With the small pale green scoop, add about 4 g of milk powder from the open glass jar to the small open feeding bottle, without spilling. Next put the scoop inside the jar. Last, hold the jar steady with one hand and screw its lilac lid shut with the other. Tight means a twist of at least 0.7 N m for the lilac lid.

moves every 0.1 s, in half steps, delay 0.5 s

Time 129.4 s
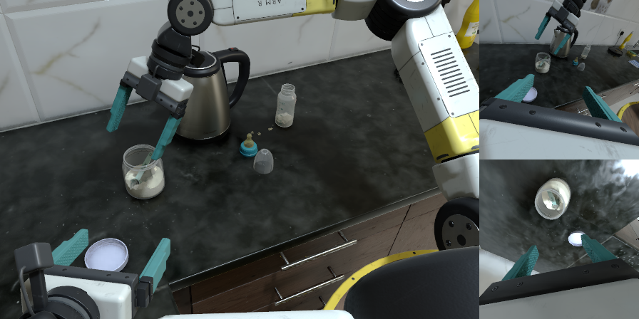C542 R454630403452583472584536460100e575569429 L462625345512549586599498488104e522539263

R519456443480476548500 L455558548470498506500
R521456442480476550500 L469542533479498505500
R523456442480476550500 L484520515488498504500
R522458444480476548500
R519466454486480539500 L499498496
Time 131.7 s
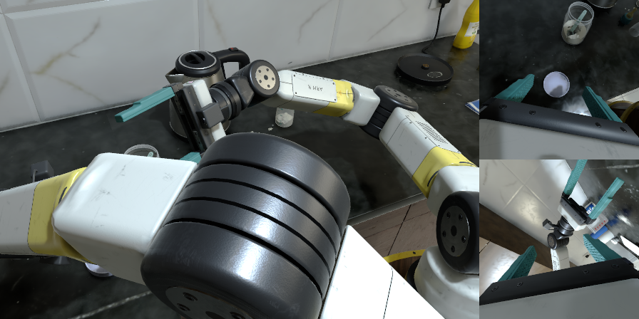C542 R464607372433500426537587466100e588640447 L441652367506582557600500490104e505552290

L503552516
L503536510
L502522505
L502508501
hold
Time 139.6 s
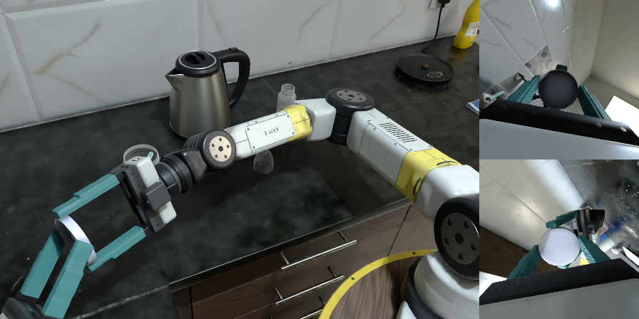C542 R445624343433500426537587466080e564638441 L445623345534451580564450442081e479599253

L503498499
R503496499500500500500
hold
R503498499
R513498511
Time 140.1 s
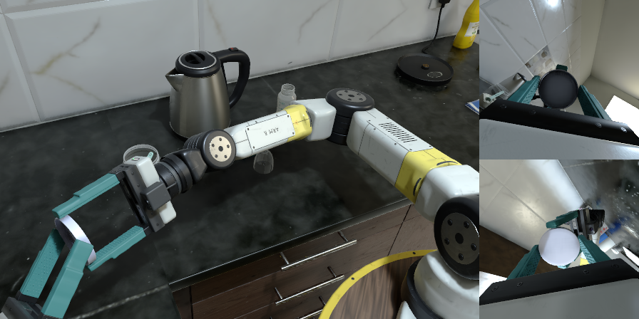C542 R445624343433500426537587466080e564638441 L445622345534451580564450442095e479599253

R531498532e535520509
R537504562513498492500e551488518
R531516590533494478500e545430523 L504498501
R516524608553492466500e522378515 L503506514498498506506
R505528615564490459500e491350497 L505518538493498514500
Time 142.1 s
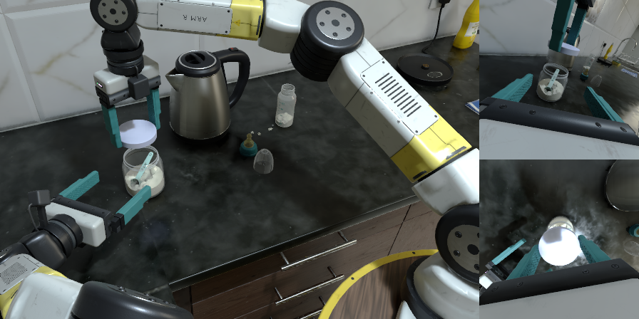C542 R452638421500600499571500570079e540583418 L447654404535524591593497465110e480590293

hold
hold
R501500496 L501498496
hold
L501498496
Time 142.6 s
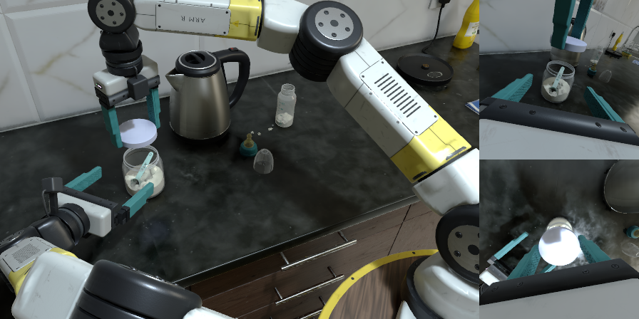C542 R452638421500600500571500571079e539582418 L447655406533527590594500465110e480590294

hold
hold
hold
hold
hold
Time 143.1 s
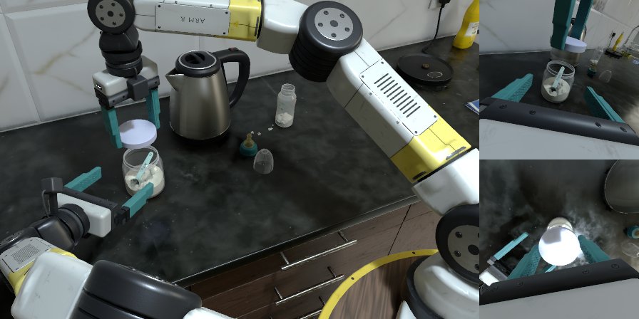C542 R452639421500600500571500571079e539583418 L447655406533527590594500465110e480590294

hold
hold
hold
R503502499 L508510513
R503508499 L514524531
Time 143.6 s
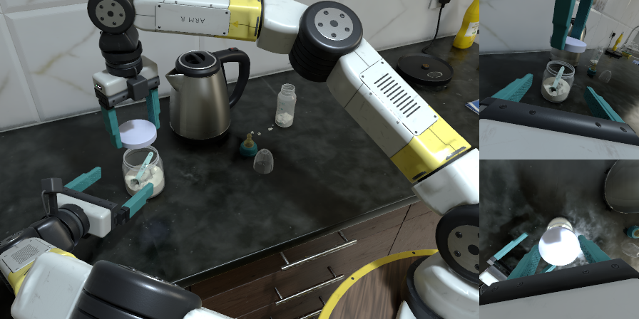C542 R452639421500600500571500571079e539583418 L446655406533527590594500465110e480590294

R502514501 L521538548
R502516501 L524544556
R503516499 L524536556
R501514498 L519522547
R501510498 L515512535
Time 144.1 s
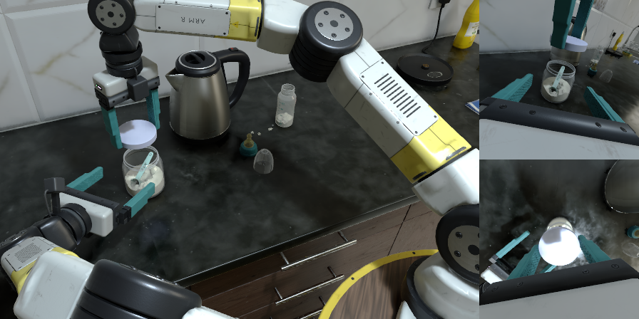C542 R452640421500600500571500571079e539583418 L448658409533527590594500465110e480592297

R501508498 L513508524
L507502511
hold
L501498496
L503498497500500500460
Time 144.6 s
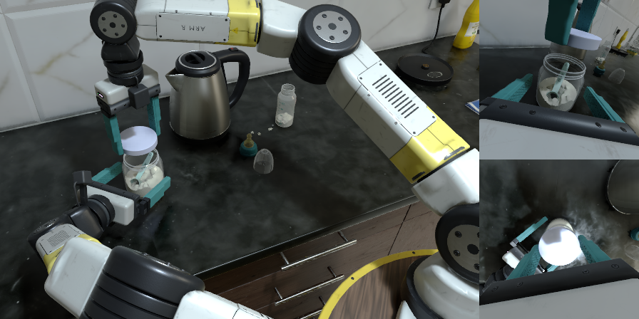C542 R451644421500600500571500571079e539585419 L453667423534527590594500465110e480600306

L503498499500500500460
L503498499500500500460
hold
L501498496500500500460
L501498496500500500460
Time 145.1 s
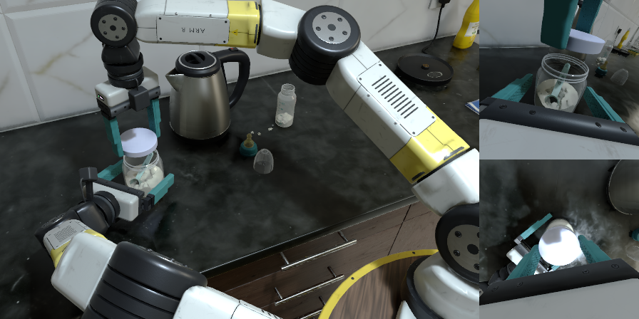C542 R451645421500600500571500571079e539585419 L454667425533527590594500465110e480600307

L501498496500500500490
L501498496500500500490
L501498496499500502490
hold
L501498498500500500500
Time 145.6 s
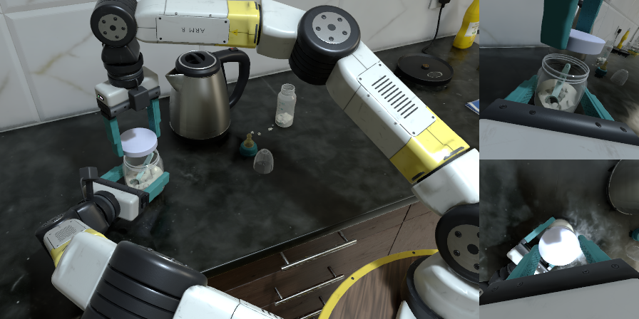C542 R451645421500600500571500571079e539585419 L454667425533527590594500465085e480600307

hold
hold
hold
hold
hold
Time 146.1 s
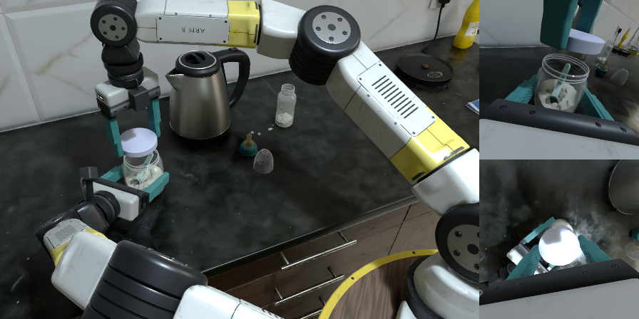C542 R451645421500600500571500571079e539585419 L454667425533527590594500465085e480600307

hold
hold
hold
hold
hold
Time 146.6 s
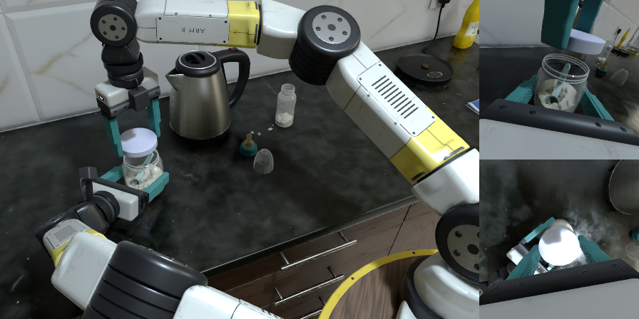C542 R451645421500600500571500571079e539585419 L454667425534527590594500465085e480600307

hold
hold
hold
hold
hold
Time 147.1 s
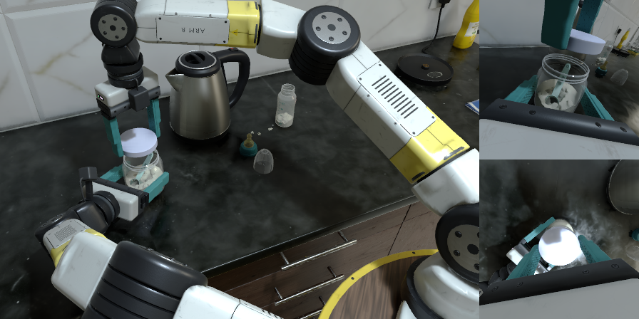C542 R451645421500600500571500571079e539585419 L454667425533527590594500465085e480600307

hold
hold
hold
hold
hold
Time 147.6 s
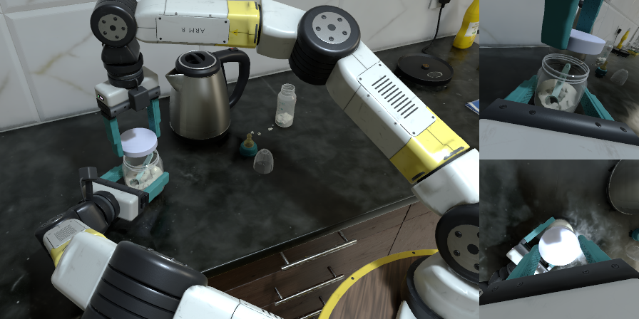C542 R451645421500600500571500571079e539585419 L454667425533527590594500465085e480600307

hold
hold
hold
hold
hold
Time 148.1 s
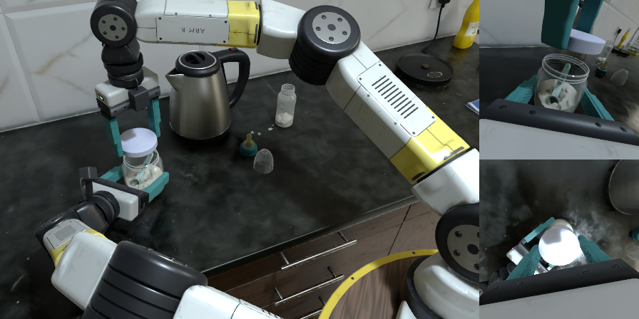C542 R451645421500600500571500571079e539585419 L454667425533527590594500465085e480600307

hold
hold
hold
hold
hold
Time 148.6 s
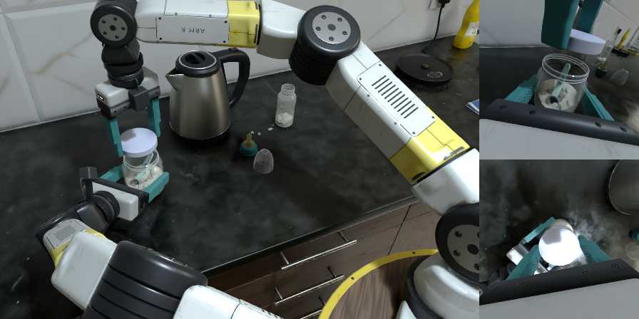C542 R451645421500600500571500571079e539585419 L454667425533527590594500465085e480600307

hold
hold
R505508498
R508516496
R507522498
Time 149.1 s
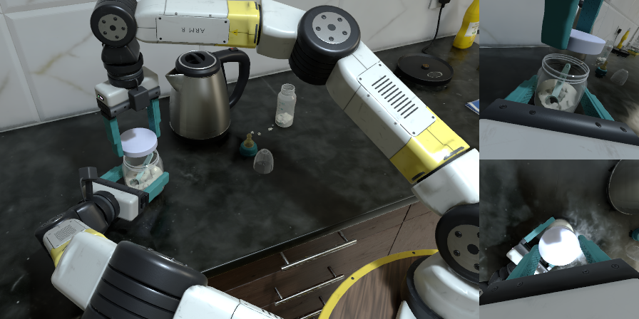C542 R451645421500600500571500571079e539585419 L454667425533527590594500465085e480600307

R504524499
R503524499
R501518496
R501514496
R501510498
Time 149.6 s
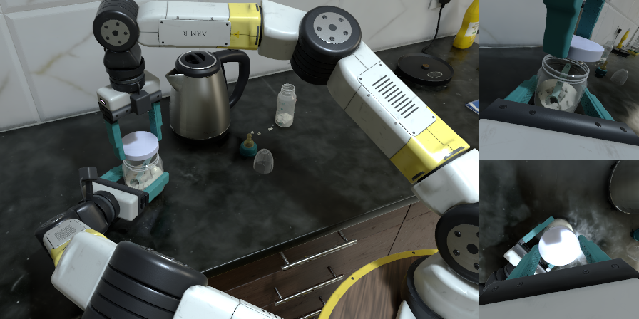C542 R452648421500600500571500571079e540586420 L454667425533528590594500465085e480600307

R503506499
R503504499
R503504497
R503502497
hold
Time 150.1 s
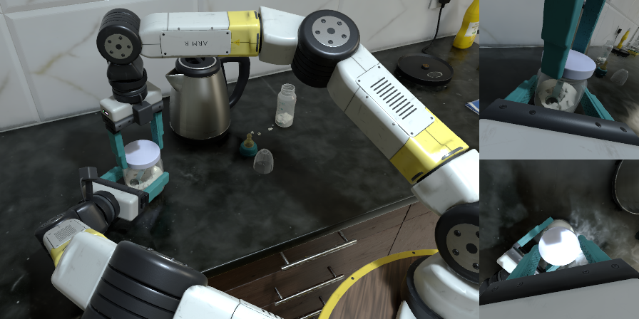C542 R452653421500600500571500571079e541588422 L454667425533528590594500465085e480600307

hold
hold
hold
hold
hold
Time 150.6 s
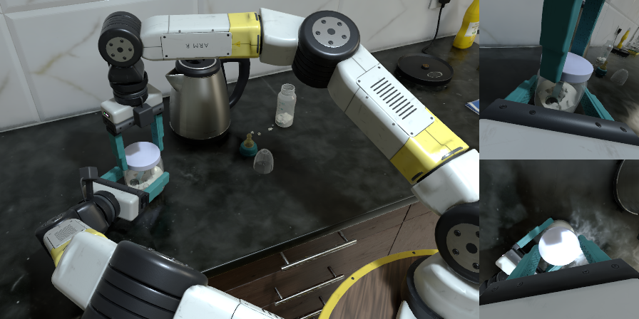C542 R452654421500600500571500571079e541588422 L454667425533528590594500465085e480600307

hold
hold
hold
hold
hold
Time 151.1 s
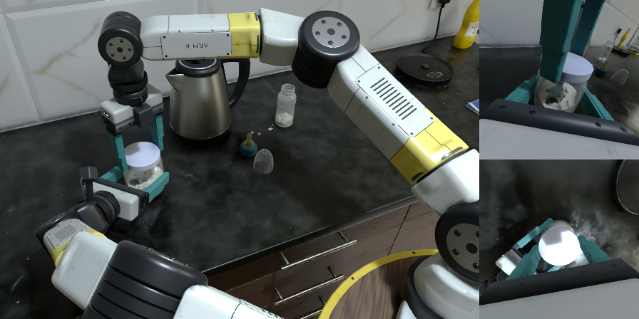C542 R452654421500600500571500571079e541588422 L454667425533528590594500465085e480600307

hold
hold
hold
hold
hold
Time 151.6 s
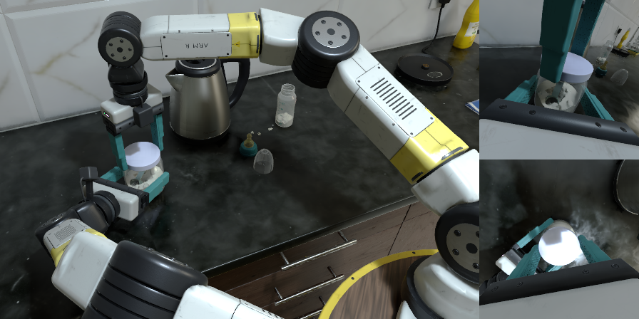C542 R452654421500600500571500571079e541588422 L454667425533528590594500465085e480600307

hold
hold
R503502497500510500500
R503500497500540500500
R503500497500568500500
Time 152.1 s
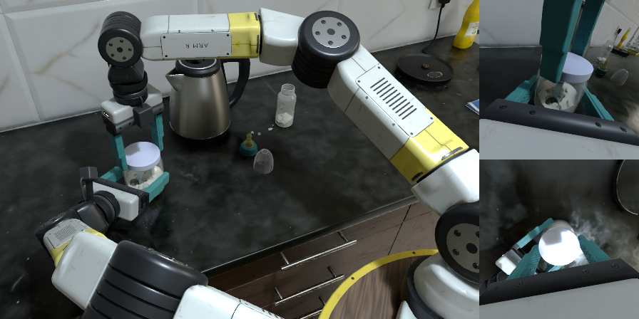C542 R452654421500600500571500571079e541589422 L454667425533528590594500465085e480600307

R503500497500584500500
R501500496500588500500
R501500496501588498500
R501500496500590500500
R501500496500590500500
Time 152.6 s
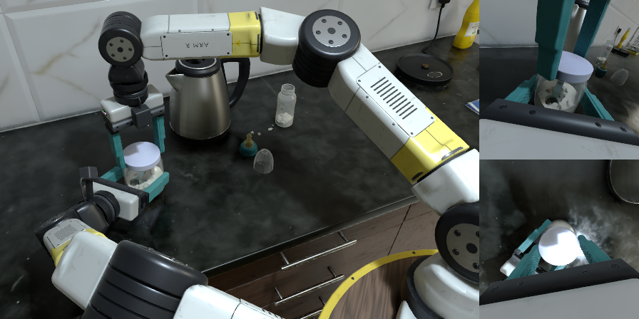C542 R452654421500600500588501548079e541587422 L454667425534528590594500465085e480600307

R501502496500590500500
R501502496500590500500
R501502496500590500500
R501502498500590500500
R501502498500590500500
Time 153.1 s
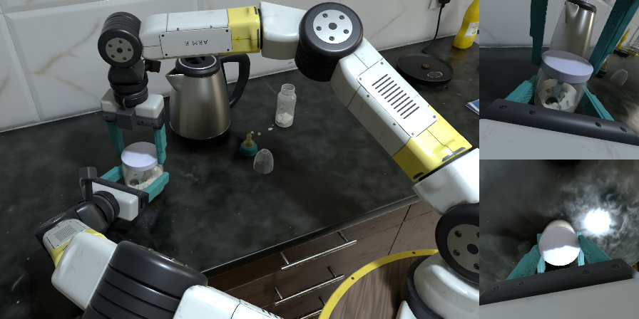C542 R452654421500600500594500465079e541583419 L454667425534527590594499465085e480601307

R501502498500590500500
R501502498500590500500
R501502498500590500500
R501504498500590500500
R501504498500590500500
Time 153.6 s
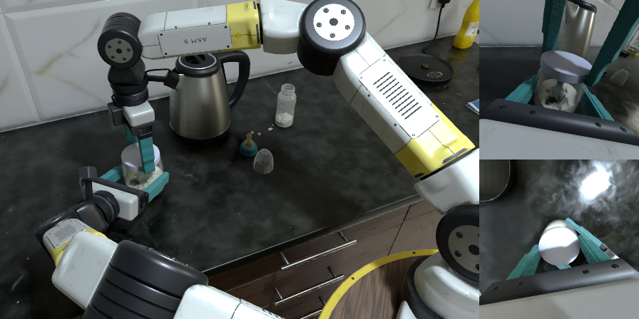C542 R452654421500600500534500406079e541579417 L454667425534528590594499465085e480600308

R500504500500590500500
R500504500500590500500
R500504500500590500500
R500504500499590502500
R502502501499590502500
